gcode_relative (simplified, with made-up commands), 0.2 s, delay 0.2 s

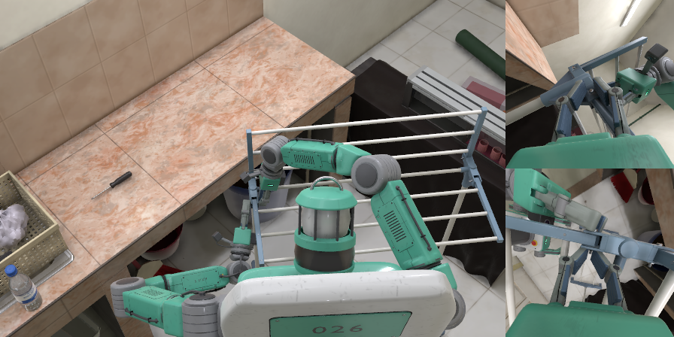R 512 132 152, -12 23 -97, 99 6 -11, 7. L 506 181 146, 90 -17 39, -40 -3 91, 14. Base. Camera -669 139 1821, 62 1 -79, -3 -100 -4

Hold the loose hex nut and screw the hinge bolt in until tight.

T1 G91 G1 X0.0 Y0.0 Z0.0 A0.0 B0.0 C0.0 S6.2
T2 G91 G1 X0.0 Y0.0 Z0.0 A0.0 B0.0 C0.0 S7.4
